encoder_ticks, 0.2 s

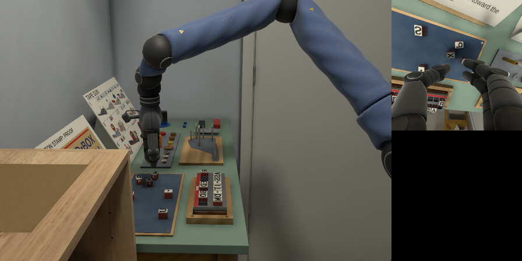R joints -15 136 -1 98 -66 36 -148, 634 -703 98, -2 -9 -100, -17 -98 9, 26, tips 0 -25 177, 15 23 178, -15 23 178. Torso joints 382. Base. Camera 875 383 523, -32 -90 -29, -94 34 -1
1876,3593,2042,3160,1297,2456,364,26,0,-25,177,15,23,178,-15,23,178,382,0,0,2048

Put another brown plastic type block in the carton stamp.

1827,3595,2053,3110,1328,2470,324,26,0,-26,177,15,24,179,-15,24,179,382,0,0,2048
